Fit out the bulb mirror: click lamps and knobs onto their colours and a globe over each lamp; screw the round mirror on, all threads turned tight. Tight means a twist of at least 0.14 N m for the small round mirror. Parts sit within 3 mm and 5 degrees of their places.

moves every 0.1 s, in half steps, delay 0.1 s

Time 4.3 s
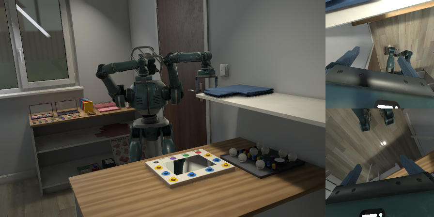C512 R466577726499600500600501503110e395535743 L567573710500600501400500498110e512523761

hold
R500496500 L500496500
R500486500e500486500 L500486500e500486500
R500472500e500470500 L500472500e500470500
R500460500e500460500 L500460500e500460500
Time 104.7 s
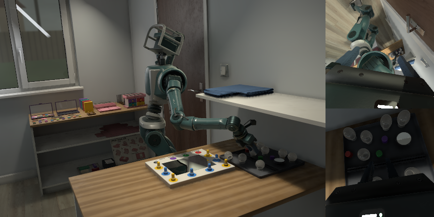C512 R615639605557577529546500411033e519599627 L502552837522582447589461477110e529485806

R505524505
R500508500
hold
R500500500
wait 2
R515514508e515510508
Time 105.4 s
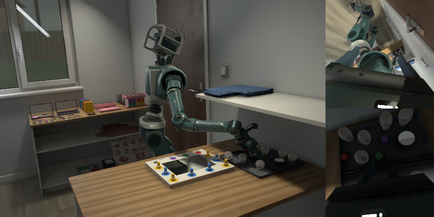C512 R617643606558576529545500411033e520601629 L502552837522582447589461477110e529485806

R532528517
R536532519
R528526514
R517516508
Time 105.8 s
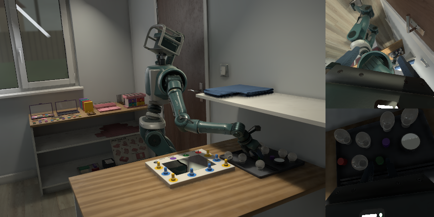C512 R622648609558576529545500411033e525603631 L502552837522582447589461477110e529485806

hold
R500502500
R500500500500500500477
hold
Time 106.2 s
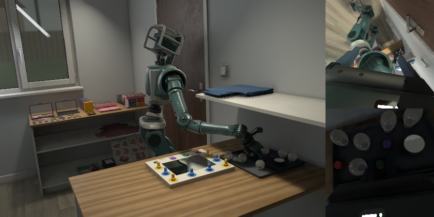C512 R625650610558576529545500411033e528603632 L502552837522582447589461477110e529485806

hold
hold
hold
hold
R500476500
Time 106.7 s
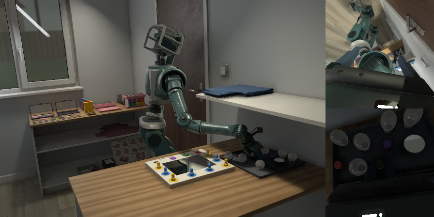C512 R625650610558576529545500411022e528603632 L502552837522582447589461477110e529485806

R496450501
R475428503
R451422507e443490486
R418446511e419508501
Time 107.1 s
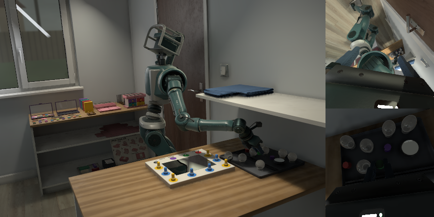C512 R622640610558577528545500411022e523601629 L502552837522582447589461477110e529485806

R389480513e399522516
R375496513502500500500e391526529
R375500515e395520540
R375502515e399514546
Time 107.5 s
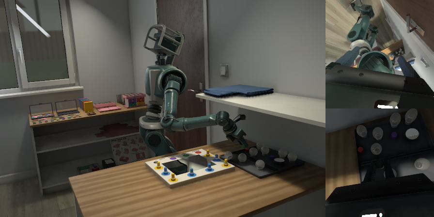C512 R600633613558576528544499410022e503604631 L502552837522582447589461477110e529485806

R375502513e402508551
R375504513e407504556
R375504515e411498560
R375502515e416492565
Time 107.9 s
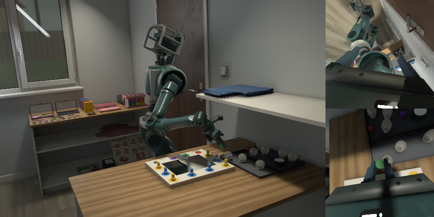C512 R572633616558577528544499410022e480606643 L502552837522582447589461477110e529485806

R371504514e422488570
R373506512e429484571
R375510513e438482570
R377514513e452490572
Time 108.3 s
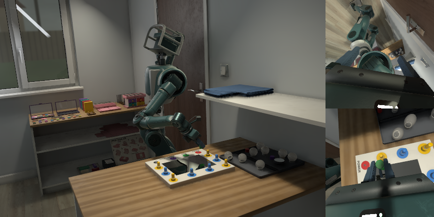C512 R545633618558577528544499410022e463603658 L502552837522582447589461477110e529485806

R385518512e474504569
R422522511e489508549
R456526510
R483518506
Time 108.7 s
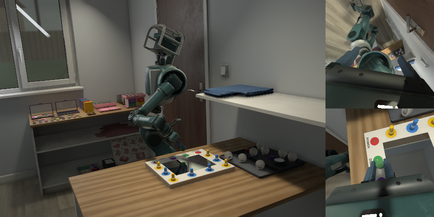C512 R521637621558576528544499410022e456603672 L502552837522582447589461477110e529485806

R496506501
hold
hold
hold
R517502508
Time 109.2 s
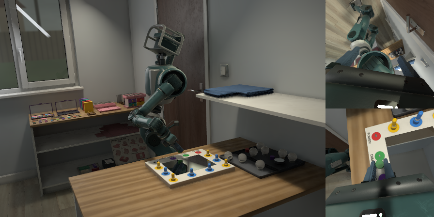C512 R519639622558577528545499410022e455603674 L502552837522582447589461477110e529485806

R534506517
R538512517
R530518514
R517518508
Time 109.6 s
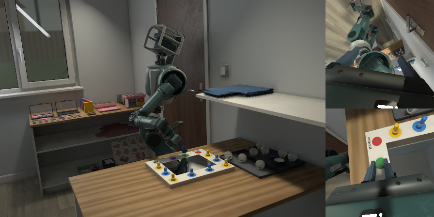C512 R525641625558577528545499410022e457605674 L502552837522582447589461477110e529485806

R505518505502500500500
R500516502
R500518500
hold
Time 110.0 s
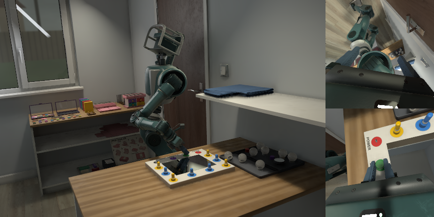C512 R527645626558576529544500410022e458607675 L502552837522582447589461477110e529485806

hold
hold
R500512502500500502500
R500520502497500504500
R497526504
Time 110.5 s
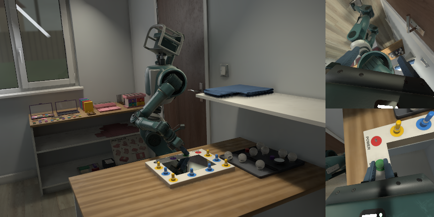C512 R527645626558576528544499410022e458607675 L502552837522581446589461477110e529485806

R497532504501502506500
R497532504
R497534506
hold
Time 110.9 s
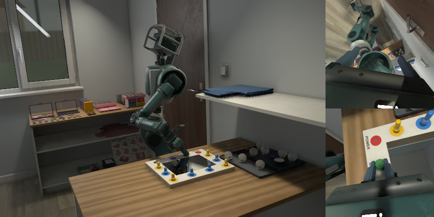C512 R527646626558577527543499410022e458607675 L502553837522581446589460477110e529485806

hold
R499520504501498504500
R500510502e506506501
R500504502502498502500
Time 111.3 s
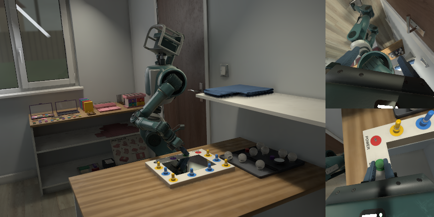C512 R527646626558577527544499410022e458607675 L502553837522581446589461477110e529485806

R500500500
R500498500
hold
hold
R500496500
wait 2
R500500500500500500500
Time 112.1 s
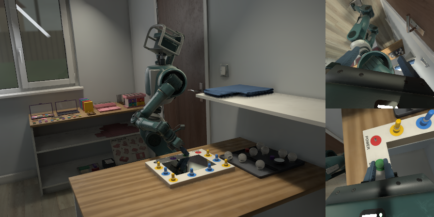C512 R527646626558577528544500410022e459607676 L502552837522582447589461477110e529485806

hold
hold
hold
R500500500500500500500
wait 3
R500500500500500500512
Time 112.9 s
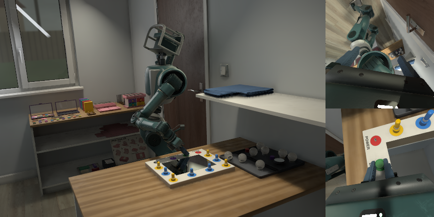C512 R527646626558577527543499410022e459607676 L502552837522582447589461477110e529485806

hold
hold
hold
R500496500500498500500
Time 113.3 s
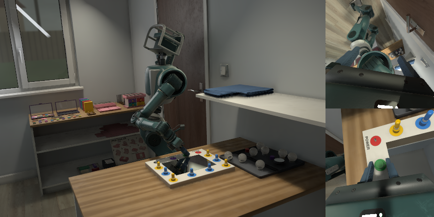C512 R527646625558577527543499410034e459607676 L502552837522582447589461477110e529485806

R504474501502496500500
R514454498
R550452491500502502500
R585462484497506504500
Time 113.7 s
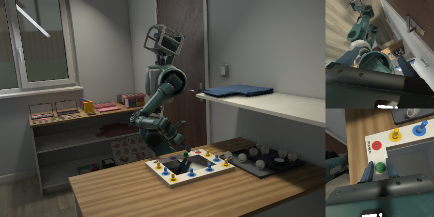C512 R530639625557577528544500410034e458606673 L502552837522581447589461477110e529485806

R608482481497508506500e549520436
R618498480497510506500e564524434
R618502478497510504500e572520435
R620502477497508504500e578516434
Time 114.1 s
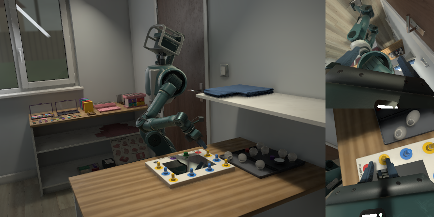C512 R554635621556580524539500408034e468609660 L502552837522581447589461477110e529485806

R620504479497508506500e584510435
R618504478497510506500
R618502478497510504500
R620502479497510504500
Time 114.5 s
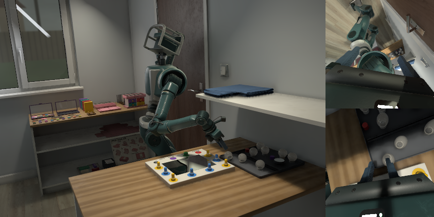C512 R580636616554582519532501405034e487611645 L502552837522581446589461477110e529485806

R618504478497508506500
R618504478497508506500e606482462
R620504479497510504500e609478471
R616504478497510504500e608472477
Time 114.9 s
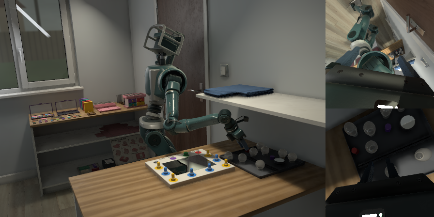C512 R607636612551585515526501404034e509608634 L502552837522581447589461477110e529485806

R612506477497508506500e611468487
R602512482497508504500e603470500
R566526491
R530534500500502500500
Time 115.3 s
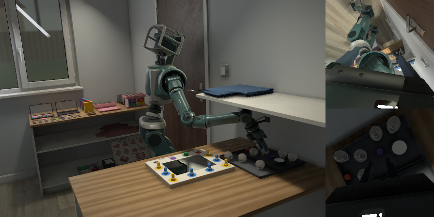C512 R630638607549587510520500402034e533601631 L502552837522582447589461477110e529485806

R510526503500500500500
hold
hold
hold
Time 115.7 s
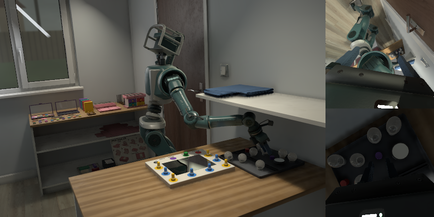C512 R633642608549587510520500402034e537601633 L502552837522582447589461477110e529485806

hold
R515518506
R529534508
R531536508
R525530506
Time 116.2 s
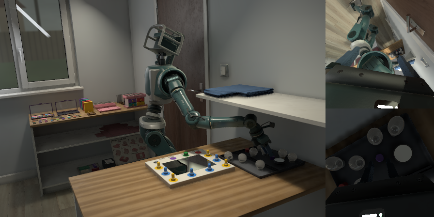C512 R636646609549587510520500402034e541601635 L502552837522582447589461477110e529485806

R516518502
R506506501
hold
hold
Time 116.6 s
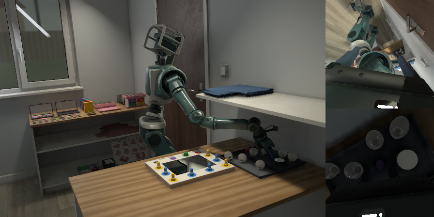C512 R640650609549587510520500402034e545601637 L502552837522582447589461477110e529485806

R498502500500500500476
hold
R500500500
hold
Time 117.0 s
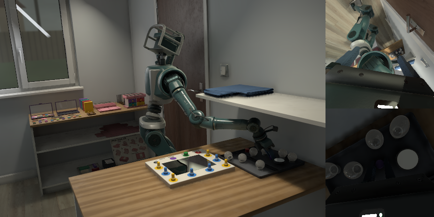C512 R640651609549587510520500402023e545601637 L502552837522582447589461477110e529485806

hold
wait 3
R494480499
R480462499500502500500
R444460498500508500500e432512478
